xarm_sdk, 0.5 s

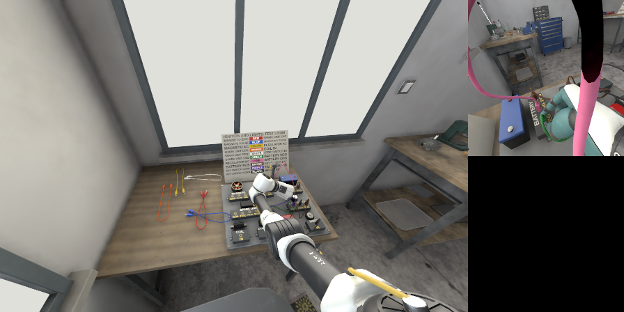R 545 -446 59, 50 -49 -71, -70 -71 0, 0, tips 4 36 123, 17 52 125, 7 45 63, -10 43 56, -22 42 51. Base. Camera 65 -7 740, 76 -20 -62, -25 -97 1
arm.set_servo_cartesian([544.5, -446.1, 59.4, -179.8, -44.4, -44.9])
arm.set_gripper_position(0)
arm.move_thumb(4.2, 35.6, 123.3)
arm.move_index(17.2, 52.1, 124.6)
arm.move_middle(6.6, 45.3, 62.9)
arm.move_ring(-10.5, 43.1, 55.7)
arm.move_little(-22.0, 41.8, 51.2)
base.move(0.0, 0.0, 0.0)

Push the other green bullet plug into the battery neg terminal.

arm.set_servo_cartesian([545.4, -447.7, 59.6, -180.2, -44.1, -44.7])
arm.move_thumb(15.4, 46.7, 121.5)
arm.move_index(17.3, 45.1, 122.4)
arm.move_middle(6.6, 45.3, 62.8)
arm.move_ring(-10.7, 43.4, 55.5)
arm.move_little(-21.3, 41.1, 51.4)
base.move(-0.1, 0.0, 0.0)
